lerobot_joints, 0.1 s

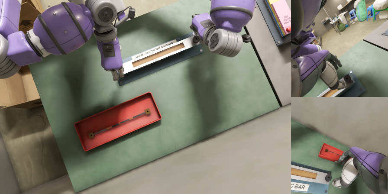R joints 136 23 -93 124 71 -101 115, 443 -14 156, 0 0 -100, 96 -29 0, 56, tips 14 12 125, 24 83 126, 6 82 126, -10 42 61. L joints 139 50 -114 86 121 -115 -149, 442 306 125, 0 0 -100, 100 -8 0, 47, tips 14 -15 124, 24 -78 126, 6 -77 125, -10 -40 61. Torso joints 378. Base. Camera 649 -2 933, -8 4 -100, 38 92 1
{"right_j1.pos": 136.0, "right_j2.pos": 22.7, "right_j3.pos": -92.7, "right_j4.pos": 124.3, "right_j5.pos": 71.0, "right_j6.pos": -101.5, "right_j7.pos": 115.4, "right_grip.pos": 58, "right_thumb_x.pos": 14.2, "right_thumb_y.pos": 11.8, "right_thumb_z.pos": 124.7, "right_index_x.pos": 23.5, "right_index_y.pos": 83.4, "right_index_z.pos": 125.8, "right_middle_x.pos": 6.2, "right_middle_y.pos": 82.0, "right_middle_z.pos": 125.7, "right_ring_x.pos": -10.0, "right_ring_y.pos": 41.9, "right_ring_z.pos": 60.9, "left_j1.pos": 139.5, "left_j2.pos": 50.0, "left_j3.pos": -113.7, "left_j4.pos": 86.2, "left_j5.pos": 121.2, "left_j6.pos": -114.6, "left_j7.pos": -148.8, "left_grip.pos": 49, "left_thumb_x.pos": 14.3, "left_thumb_y.pos": -15.1, "left_thumb_z.pos": 124.3, "left_index_x.pos": 23.8, "left_index_y.pos": -78.0, "left_index_z.pos": 125.6, "left_middle_x.pos": 5.7, "left_middle_y.pos": -77.0, "left_middle_z.pos": 125.2, "left_ring_x.pos": -9.8, "left_ring_y.pos": -40.4, "left_ring_z.pos": 61.3, "t1.pos": 378.1, "forward.pos": 0.0, "left.pos": 0.0, "turn_left.pos": 0.0}

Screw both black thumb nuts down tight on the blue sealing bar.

{"right_j1.pos": 138.5, "right_j2.pos": 22.7, "right_j3.pos": -92.9, "right_j4.pos": 123.6, "right_j5.pos": 73.2, "right_j6.pos": -100.7, "right_j7.pos": 114.8, "right_grip.pos": 76, "right_thumb_x.pos": 14.8, "right_thumb_y.pos": 2.8, "right_thumb_z.pos": 124.4, "right_index_x.pos": 23.5, "right_index_y.pos": 90.7, "right_index_z.pos": 125.7, "right_middle_x.pos": 5.9, "right_middle_y.pos": 90.8, "right_middle_z.pos": 125.3, "right_ring_x.pos": -10.0, "right_ring_y.pos": 41.2, "right_ring_z.pos": 64.7, "left_j1.pos": 148.0, "left_j2.pos": 47.7, "left_j3.pos": -121.3, "left_j4.pos": 84.8, "left_j5.pos": 126.5, "left_j6.pos": -115.2, "left_j7.pos": -150.9, "left_grip.pos": 75, "left_thumb_x.pos": 14.5, "left_thumb_y.pos": -3.0, "left_thumb_z.pos": 124.8, "left_index_x.pos": 23.3, "left_index_y.pos": -90.4, "left_index_z.pos": 125.6, "left_middle_x.pos": 5.7, "left_middle_y.pos": -91.0, "left_middle_z.pos": 125.2, "left_ring_x.pos": -9.8, "left_ring_y.pos": -40.5, "left_ring_z.pos": 64.7, "t1.pos": 378.7, "forward.pos": 0.0, "left.pos": 0.0, "turn_left.pos": 0.0}
